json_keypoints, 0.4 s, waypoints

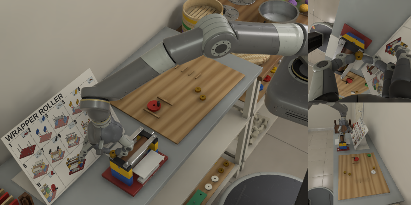R 565 472 143, -6 -10 -99, 94 32 -9, 17, tips 0 -23 158, 30 104 172, 0 17 159, -30 103 172. Base. Camera -48 1265 1397, 34 -61 -71, -88 -47 -2
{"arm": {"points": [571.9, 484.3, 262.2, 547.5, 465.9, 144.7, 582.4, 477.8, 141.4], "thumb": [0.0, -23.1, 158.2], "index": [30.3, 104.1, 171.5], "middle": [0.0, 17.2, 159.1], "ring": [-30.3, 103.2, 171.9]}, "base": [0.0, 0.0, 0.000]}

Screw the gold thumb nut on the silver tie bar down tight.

{"arm": {"points": [570.0, 486.6, 260.1, 553.1, 479.1, 141.0, 572.2, 468.0, 141.1], "thumb": [0.0, -13.1, 153.2], "index": [30.3, 96.6, 175.4], "middle": [0.0, 6.4, 154.3], "ring": [-30.3, 98.2, 174.9]}}
